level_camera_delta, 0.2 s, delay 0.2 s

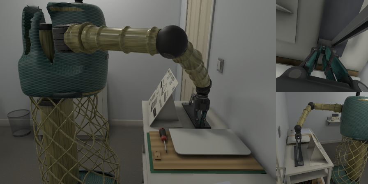R 357 535 1133, 0 100 0, 100 0 -7, 15. Base. Camera 568, 0 30 95, 100 -1 0

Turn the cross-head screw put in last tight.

R504501500500471500500 B500500500
